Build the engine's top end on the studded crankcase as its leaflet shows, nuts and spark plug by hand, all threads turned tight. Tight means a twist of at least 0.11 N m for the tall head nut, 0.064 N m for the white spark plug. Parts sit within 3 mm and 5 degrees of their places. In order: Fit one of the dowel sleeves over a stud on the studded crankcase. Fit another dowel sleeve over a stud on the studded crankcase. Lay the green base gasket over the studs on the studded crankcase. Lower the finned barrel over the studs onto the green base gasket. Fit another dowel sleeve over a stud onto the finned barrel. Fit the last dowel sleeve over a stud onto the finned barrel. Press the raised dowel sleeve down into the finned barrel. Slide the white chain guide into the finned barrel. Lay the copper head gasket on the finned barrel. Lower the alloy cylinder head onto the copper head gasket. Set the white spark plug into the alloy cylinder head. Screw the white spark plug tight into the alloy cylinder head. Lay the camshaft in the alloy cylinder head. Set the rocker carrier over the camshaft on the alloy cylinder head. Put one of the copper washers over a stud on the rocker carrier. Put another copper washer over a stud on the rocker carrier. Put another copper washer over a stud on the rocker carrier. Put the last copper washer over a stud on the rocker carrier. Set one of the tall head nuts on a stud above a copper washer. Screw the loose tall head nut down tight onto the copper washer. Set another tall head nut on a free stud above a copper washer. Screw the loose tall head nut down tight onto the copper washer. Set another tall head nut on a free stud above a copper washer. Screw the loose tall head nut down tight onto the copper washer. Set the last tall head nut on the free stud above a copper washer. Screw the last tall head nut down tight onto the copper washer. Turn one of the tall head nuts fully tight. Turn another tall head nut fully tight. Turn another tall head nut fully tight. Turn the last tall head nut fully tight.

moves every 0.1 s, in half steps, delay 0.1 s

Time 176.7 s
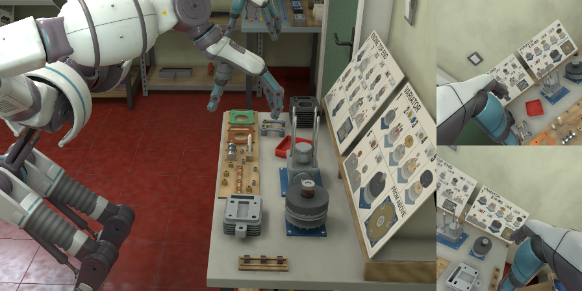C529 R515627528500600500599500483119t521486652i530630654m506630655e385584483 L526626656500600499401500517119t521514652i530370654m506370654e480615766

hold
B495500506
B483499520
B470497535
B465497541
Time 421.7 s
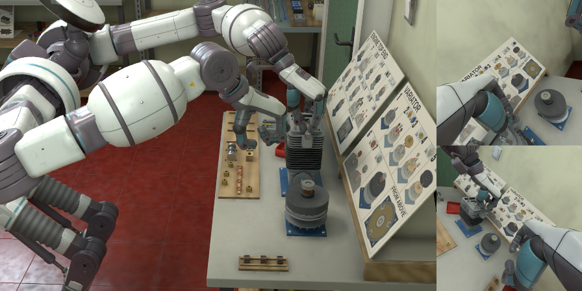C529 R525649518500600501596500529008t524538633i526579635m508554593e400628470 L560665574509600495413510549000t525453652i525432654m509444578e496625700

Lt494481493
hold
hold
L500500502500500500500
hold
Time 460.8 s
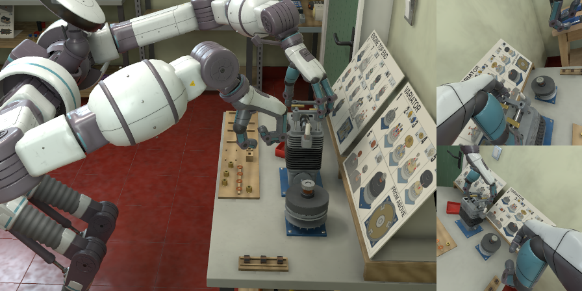C529 R525649519500600500596500529008t524538633i526579635m508554593e400628470 L561659592500600501428499570093t522497654i531381654m505387655e493623712

L500528500e500504502
L500524500
L500518502
L500512500
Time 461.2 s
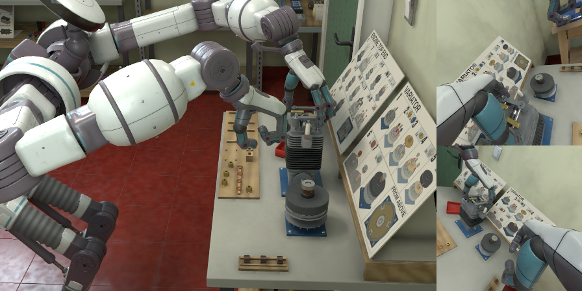C529 R525649519500600500596500529008t524538633i526579635m508554593e400628470 L560664592500600502428499570093t522497654i530381655m506387655e494624713

L502508500
L502508500
hold
hold
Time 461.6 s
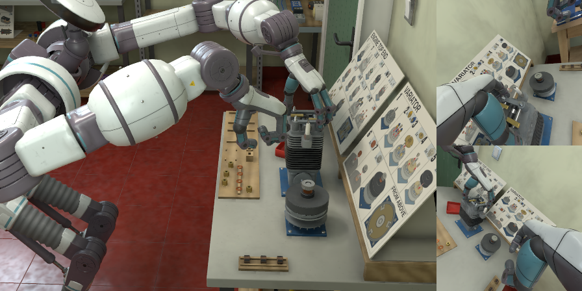C529 R525649519500600500596500529008t524538633i526579635m508554593e400628470 L560666592500600502428499570093t522497654i530381655m506387655e494626713

hold
L500504500t501489501i499509501m501502500
Lt500499500i500500501m500500501
Lt500501500i500499500m500499500
hold
Lt500501500i499500500m500499500
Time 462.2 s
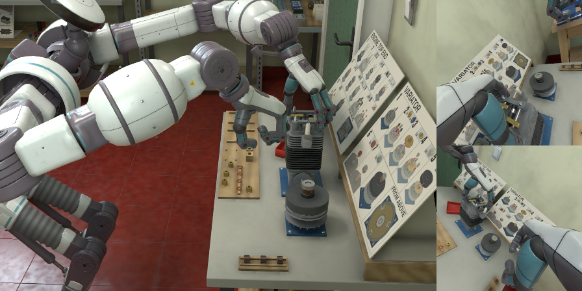C529 R525649519500600500596500529008t524538633i526579635m508554593e400628470 L560667592501600502428499570097t522499653i531379655m505386655e494626713

Li500499500m500498500
L500500500t500505500i500496500m500494500
Lt500510499i500493499m501487499
Lt500511499i499493499m501487499
Lm500493499
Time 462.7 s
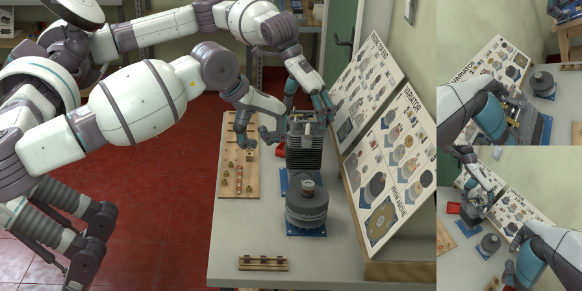C529 R525649519500600500596500529008t524538633i526579635m508554593e400628470 L560667592500600502428499570108t522505653i531374654m506379655e494626713

Lm500498500
Li500501500
L500484500i500502501
L500458500
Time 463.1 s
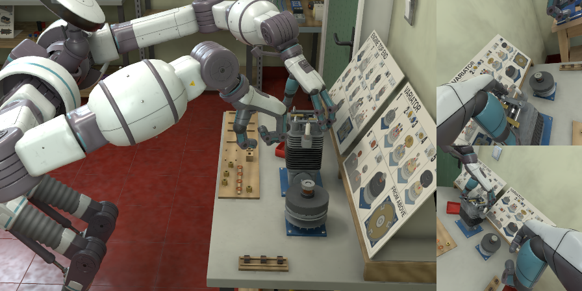C529 R525649519500600500596500529008t524538633i526579635m508554593e400628470 L560667592500600502428499570119t522512652i530370654m506371654e494626713

L500436500e494468491
L498430500e492460489
L500444500
L500474500
